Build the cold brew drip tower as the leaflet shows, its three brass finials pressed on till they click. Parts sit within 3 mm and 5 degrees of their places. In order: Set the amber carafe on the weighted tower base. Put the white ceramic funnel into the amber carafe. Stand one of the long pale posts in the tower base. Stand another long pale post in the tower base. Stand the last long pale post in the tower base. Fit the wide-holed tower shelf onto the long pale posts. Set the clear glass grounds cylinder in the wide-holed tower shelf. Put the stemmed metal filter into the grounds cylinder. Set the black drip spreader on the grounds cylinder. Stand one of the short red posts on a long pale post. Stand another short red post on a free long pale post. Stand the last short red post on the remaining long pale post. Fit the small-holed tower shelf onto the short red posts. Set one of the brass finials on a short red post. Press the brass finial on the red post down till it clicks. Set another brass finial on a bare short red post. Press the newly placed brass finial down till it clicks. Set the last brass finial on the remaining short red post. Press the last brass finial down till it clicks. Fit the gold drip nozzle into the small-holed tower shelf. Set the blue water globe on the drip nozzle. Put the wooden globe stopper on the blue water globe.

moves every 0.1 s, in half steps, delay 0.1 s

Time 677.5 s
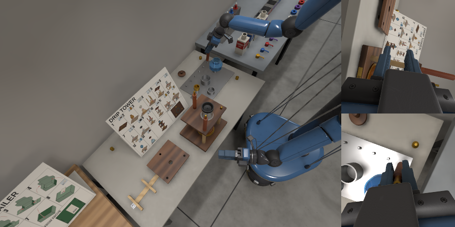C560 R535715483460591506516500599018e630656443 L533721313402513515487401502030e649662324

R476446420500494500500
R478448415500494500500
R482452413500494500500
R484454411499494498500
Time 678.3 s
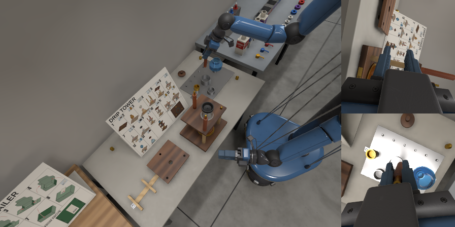C560 R527694448460592504508499600018e628657433 L533721313402513515487401502030e649662324

R497460407500492500500
R499460406499494498500
R501462406499494498500
R505464407500492500500
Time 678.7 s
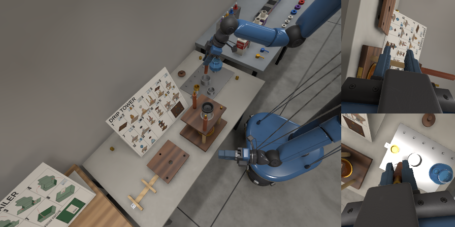C560 R526684424461592501502500600018e625656426 L533721313402513515487401502030e649662324

R507464406500492500500
R509464405499494498500
R513466404498494499500
R517470405498494501500
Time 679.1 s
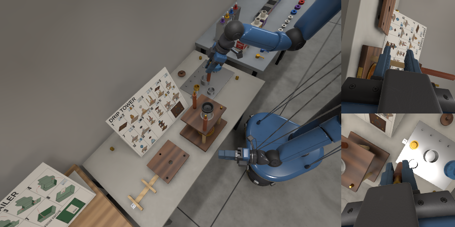C560 R528677403461592499497500600018e623654419 L533721313402513515487401502030e649662324

R520470406500494500500
R522472406499494498500
R526478406499494498500
R529484408500494500500
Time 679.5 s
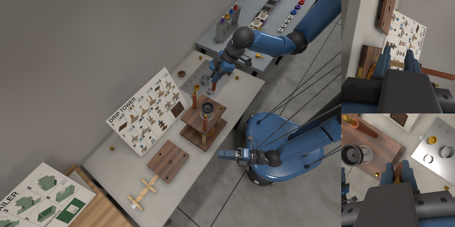C560 R533670382461592497493500600018e621652411 L533721313402513515487401502030e649662324

R528496420
R525508438500498500500
R516520464
R506526486
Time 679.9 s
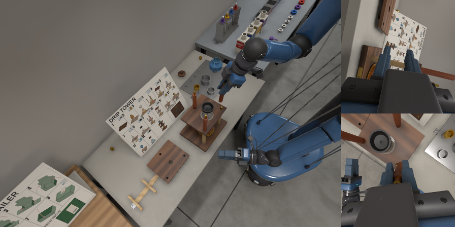C560 R538670367461592497491499600018e622651406 L533721313402513515487401502030e649662324

R501518498
R501506502498498501500
R501500502
hold
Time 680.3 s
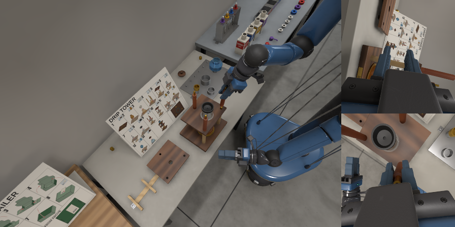C560 R539674365461592496490500599018e624652406 L533721313402513515487401502030e649662324

R500500500
R500512500
R502522501
R502522501
